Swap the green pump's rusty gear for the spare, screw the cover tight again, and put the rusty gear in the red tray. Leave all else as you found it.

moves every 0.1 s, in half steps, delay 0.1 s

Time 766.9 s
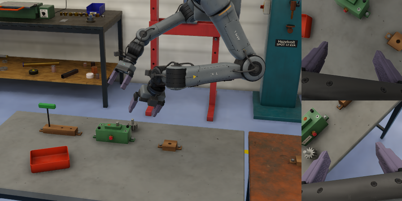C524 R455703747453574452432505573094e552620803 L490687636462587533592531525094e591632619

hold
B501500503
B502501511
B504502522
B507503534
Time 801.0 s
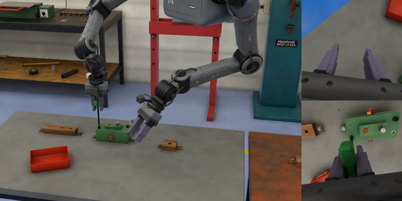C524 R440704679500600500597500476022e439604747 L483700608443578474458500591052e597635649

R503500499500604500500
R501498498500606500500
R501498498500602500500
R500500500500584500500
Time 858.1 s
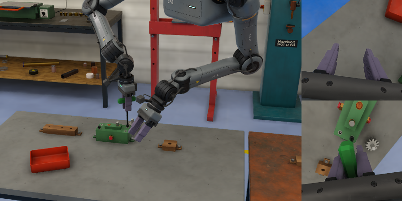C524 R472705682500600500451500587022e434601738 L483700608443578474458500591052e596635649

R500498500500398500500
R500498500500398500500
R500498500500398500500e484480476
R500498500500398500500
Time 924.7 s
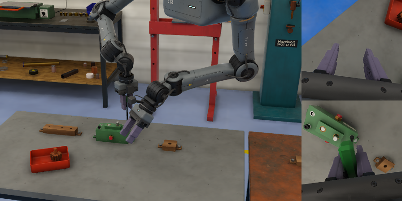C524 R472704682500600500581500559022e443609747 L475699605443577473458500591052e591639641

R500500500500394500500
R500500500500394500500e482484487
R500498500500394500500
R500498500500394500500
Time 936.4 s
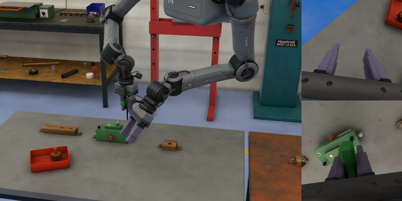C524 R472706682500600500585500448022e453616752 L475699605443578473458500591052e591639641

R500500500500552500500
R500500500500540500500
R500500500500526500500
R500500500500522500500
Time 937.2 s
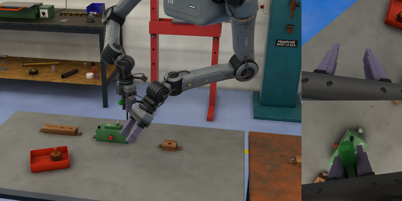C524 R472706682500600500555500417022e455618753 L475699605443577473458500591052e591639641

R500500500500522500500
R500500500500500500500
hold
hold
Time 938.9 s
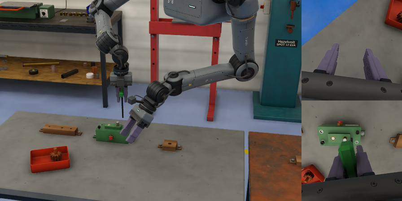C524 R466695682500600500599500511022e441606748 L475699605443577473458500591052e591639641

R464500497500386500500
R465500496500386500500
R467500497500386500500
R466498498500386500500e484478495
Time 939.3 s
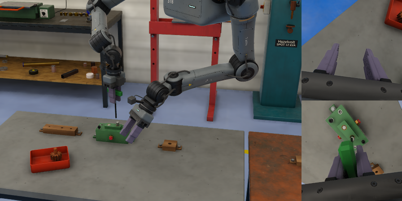C524 R459695681500600500555500583022e438602748 L475699605443577473458500591052e591639640

R465498496500386500500e482476494
R465500496500386500500e485480494
R465500496498386499500
R464498497500386500500
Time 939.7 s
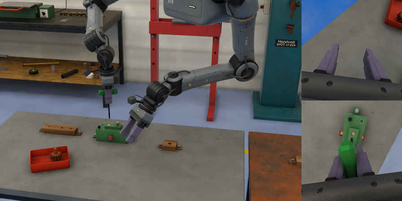C524 R451695680500600500471500596022e435597746 L475700605443577473458500591052e591639640

R467498497499386502500
R470500496500386500500
R469504498500386500500
R472510497500386500500
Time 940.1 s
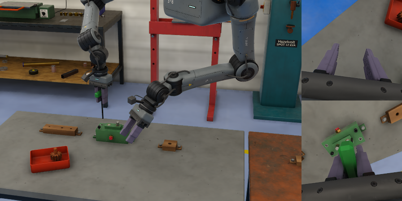C524 R444695679500600500408500539022e433594745 L475699605443577473458500591052e591639641

R482516499500386500500e488486488
R489518498500386500500
R494518499500384500500
R497520501500388500500
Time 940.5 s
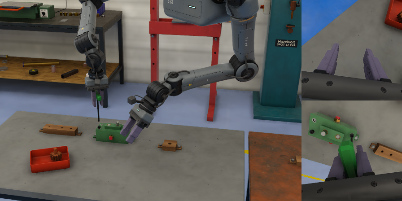C524 R440699679500600500411500454022e431591742 L475699605443577473458500591052e591639641

R500516500500410500500
R500512500500436500500
R500506500498466499500
hold
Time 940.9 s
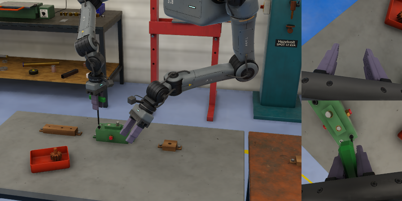C524 R440702679500600500453500412022e430591740 L475699605443577473458500591052e591639641

R500500500500498500500
hold
hold
R500502500
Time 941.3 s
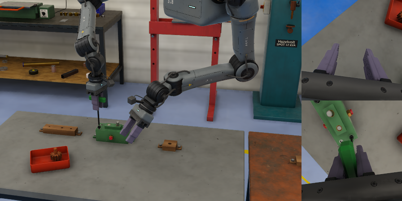C524 R440702679500600500455500411022e430591740 L475699605443577473458500591052e591639641

R500508500
R500510500
R500506500
R500504500
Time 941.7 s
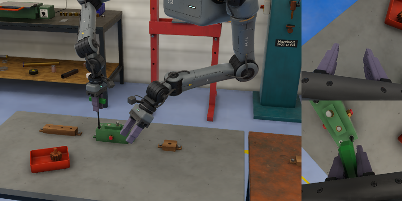C524 R440704679500600500455500411022e430591740 L475699605443577473458500591052e591639641

R500506500
hold
hold
hold
R500500500500522500500
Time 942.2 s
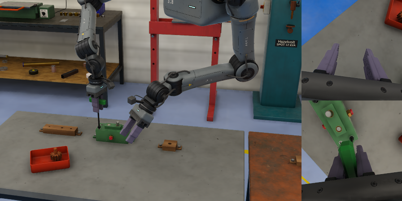C524 R440705679500600500455500411022e430592739 L475699605443577473458500591052e591639641

R500500500500548500500
R500500500500574500500
R500500500500592500500
R500500500500600500500
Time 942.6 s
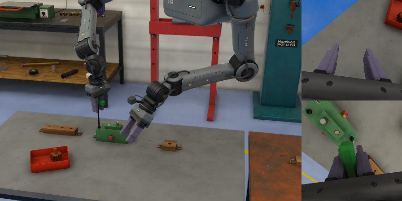C524 R440705679500600500428500431022e431594740 L475699605443577473458500591052e591639641

R500500500500602500500
R500500500500602500500e508508507
R498500499500602500500
R498500499500602500500
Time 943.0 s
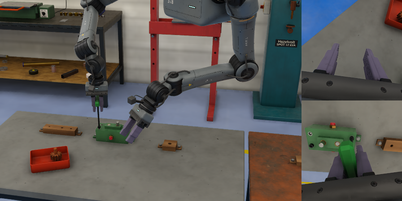C524 R440705679500600500400500502022e433597742 L475699605443578473458500591052e591639641

R500500500500602500500
R500500500499602502500
R500500500500602500500
R498500499500602500500
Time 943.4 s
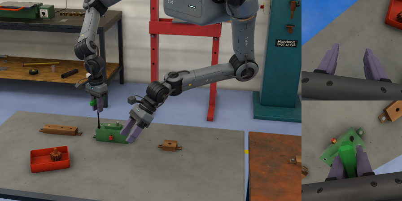C524 R440705679500600500431500572022e436600744 L475699605443578473458500591052e591639640

R500500500500602500500
R500500500499602502500
R500500500500602500500e508508507
R498500499500602500500
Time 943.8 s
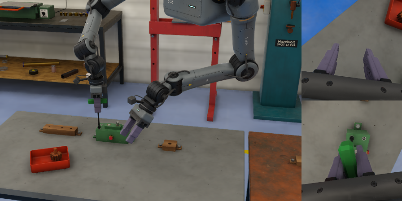C524 R440705679500600500502500600022e438603746 L475699605443578473458500591052e591639640

R498500499500602500500
R500500500500602500500
R500500500500602500500
R500500500500602500500
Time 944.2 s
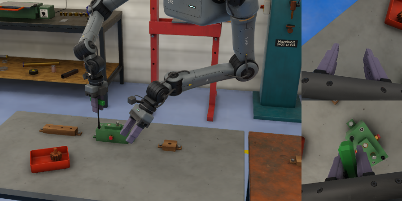C524 R440705679500600500572500569022e441606747 L475699605443578473458500591052e591639640

R500500500499602502500
R500500500500602500500
R498500499500602500500
R500500500500602500500e510510503
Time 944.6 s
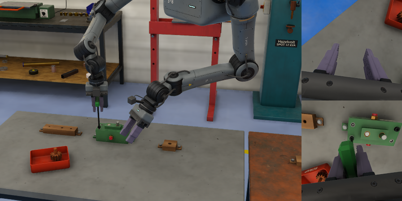C524 R440705679500600500600500498022e444609748 L475699605443578473458500591052e591639640

R500500500499602502500
R500500500500602500500
R500500500500598500500
R500500500500580500500
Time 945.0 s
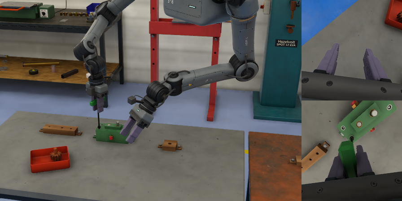C524 R440705679500600500569500427022e447612749 L475700605443578473458500591052e591639640

R500498500500558500500
R500494500500530500500
R500488500500504500500
R500490500500478500500
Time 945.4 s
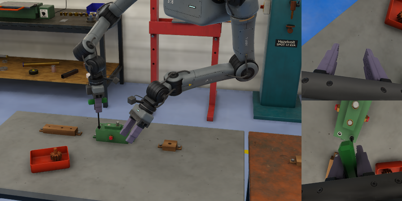C524 R440705679500600500530500405022e449614749 L475699605443577473458500591052e591639640

R500494500500454500500
R500498500500426500500
R498498499500404500500
R498498499500396500500
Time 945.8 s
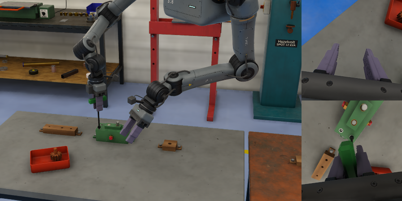C524 R440704679500600500561500420022e447612749 L475699605443577473458500591052e591639640

R499500502500396500500e480480498
R499500502500394500500
R500498500500394500500
R500498500500394500500
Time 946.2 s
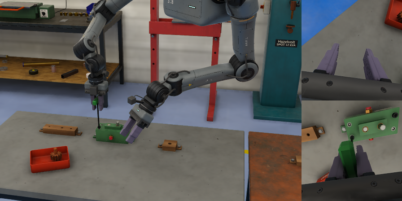C524 R440704679500600500599500489022e443608748 L475699605443577473458500591052e591639641

R500500500500394500500
R498500499500394500500
R500498500500394500500
R500498500500396500500
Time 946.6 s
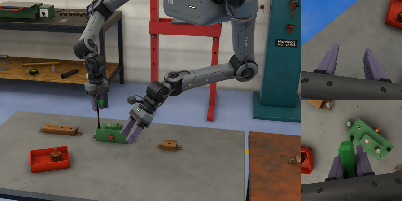C524 R439704679500600500576500565022e441606747 L475699605443577473458500591052e591639641

R500500500500396500500
R501500498500394500500
R500500500500394500500e485482494
R498498499500394500500
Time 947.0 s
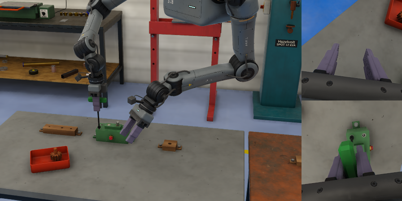C524 R440704679500600500506500600022e439603746 L475699605443577473458500591052e591639641

R498498499500394500500
R500500500500394500500
R502500501500394500500
R500498500500394500500
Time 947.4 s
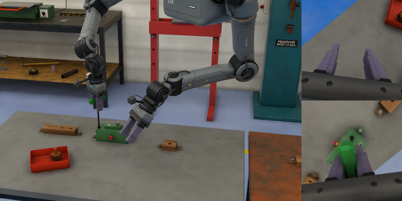C524 R440704679500600500431500572022e436600745 L475699605443577473458500591052e591639641

R500498500500394500500
R500500500500394500500
R500500500500394500500
R500498500501394498500e487480487
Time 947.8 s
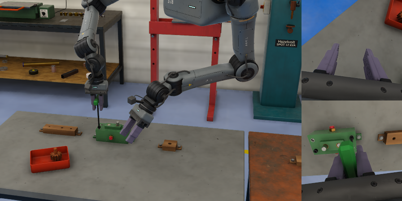C524 R440704679500600500400500499022e434597743 L475699605443577473458500591052e591639641

R500498500501398498500
R500498500500418500500
R502500501500442500500
R500504500500468500500
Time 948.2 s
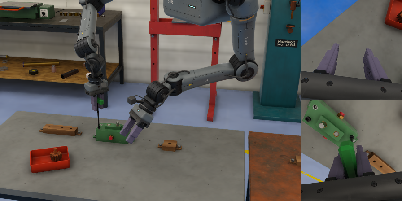C524 R440703679500600500427500432022e431594741 L475700605443577473458500591052e591639640

R498506499
R500508500
R500506500
R500504500
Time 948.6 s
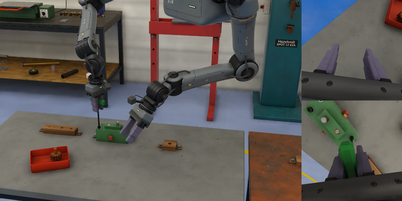C524 R440705679500600500437500422022e431594740 L475699605443577473458500591052e591639640

hold
hold
hold
R500498500500522500500
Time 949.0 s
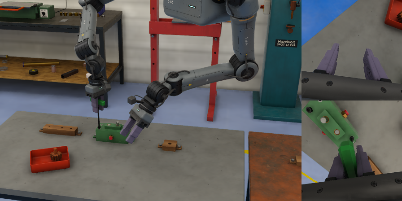C524 R440705679500600500437500423022e431594740 L475699605443577473458500591052e591639640

R500498500500548500500
R500500500500576500500
R500500500500596500500
R500500500498604499500
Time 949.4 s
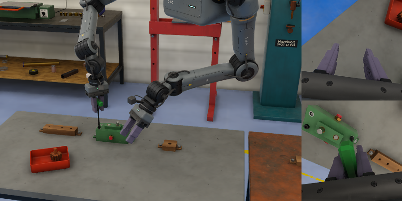C524 R440705679500600501410500457022e432596741 L475699605443577473458500591052e591639640

R500500500500606500500
R500500500500606500500
R500500500500606500500
R500500500500606500500
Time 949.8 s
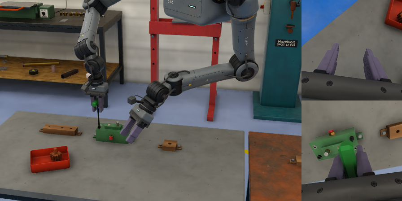C524 R440705679500600500407500537022e435599743 L475699605443578473458500591052e591639640

R500500500500606500500e508510507
R500500500500606500500
R500500500500606500500
R500500500500606500500
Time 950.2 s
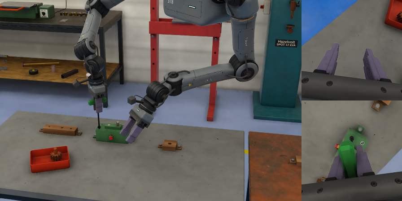C524 R440705679500600500463500593022e437602745 L475699605443577473458500591052e591639640

R498500499500606500500
R498500499500606500500
R500500500500606500500
R500500500500606500500
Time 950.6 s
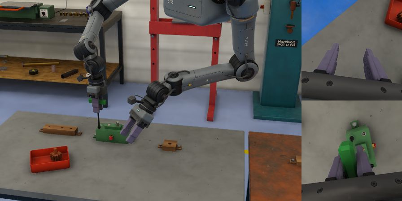C524 R440705679500600500543500591022e440605747 L475699605443578473458500591052e591639641

R500500500500606500500
R500500500500606500500e510510503
R500500500500606500500
R500500500500606500500
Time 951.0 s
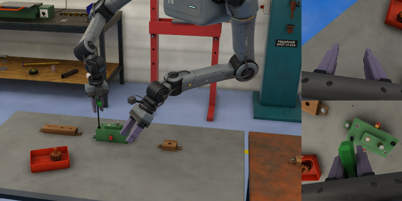C524 R440705679500600500595500531022e443608748 L475699605443578473458500591052e591639641

R500500500500606500500
R500500500500606500500
R500500500500606500500
R500500500500606500500
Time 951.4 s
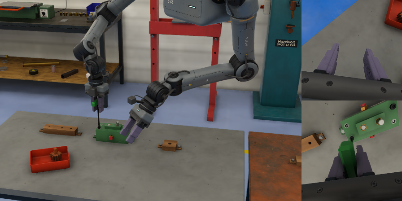C524 R440705679500600500588500452022e446612749 L475699605443578473458500591052e591639641

R500500500500602500500
R500500500500582500500
R500498500500560500500
R500494500500532500500
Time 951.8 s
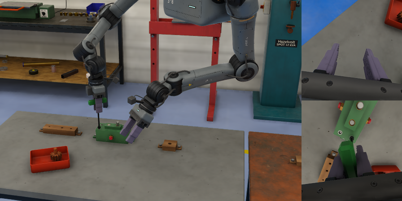C524 R440706679500600500537500407022e450615749 L475699605443578473458500591052e591639641

R500488500500506500500
R500490500500478500500e488488500
R500494500500454500500
R497498501500426500500
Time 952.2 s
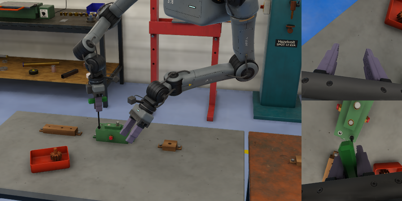C524 R440704679500600500540500408022e449615749 L475699605443577473458500591052e591639641

R500500500500404500500
R500498500500396500500
R500498500500394500500
R500500500500394500500
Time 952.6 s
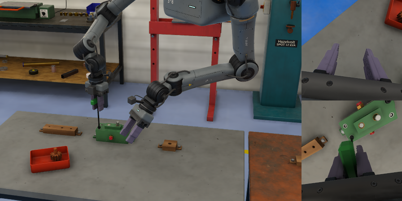C524 R440704679500600500591500458022e447612749 L475699605443577473458500591052e591639641

R498500499500394500500
R498498499500394500500
R500498500500396500500
R500500500500396500500
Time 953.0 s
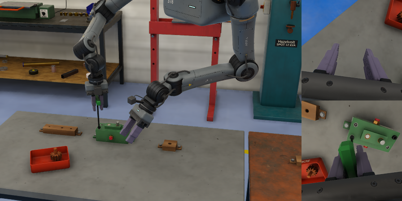C524 R439704679500600500593500537022e444609748 L475699605443577473458500591052e591639641

R500500500500394500500
R498498499500394500500e482480494
R500498500500394500500
R500498500500394500500
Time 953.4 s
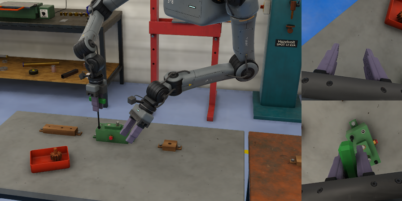C524 R439704679500600500537500593022e440605747 L475699605443577473458500591052e591639641

R502500501500394500500
R500500500500394500500
R498498499500396500500
R500498500500394500500
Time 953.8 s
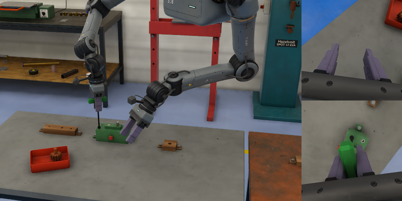C524 R440704679500600500457500590022e438602746 L475699605443577473458500591052e591639641

R500500500500394500500
R500500500500394500500
R500500500500394500500
R500498500500396500500
